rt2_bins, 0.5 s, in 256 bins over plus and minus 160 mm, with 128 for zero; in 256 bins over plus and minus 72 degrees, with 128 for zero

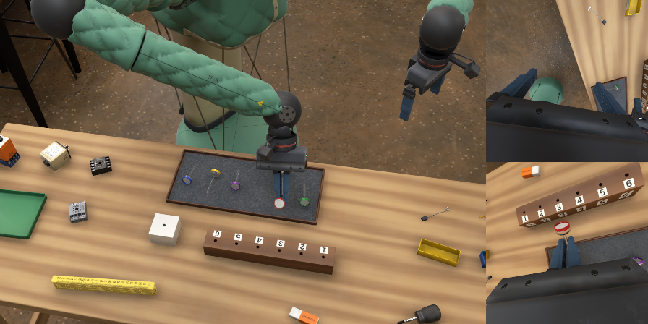R 714 -488 90, 38 -37 -85, -82 -56 -13, 5. L 823 -144 234, 0 0 -100, 0 -100 0, 110. Camera 1232 -1063 1165, -47 42 -77, 69 72 -3

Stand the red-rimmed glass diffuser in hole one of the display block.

0 208 115 135 82 103 142 239 128 129 128 128 128 128 0
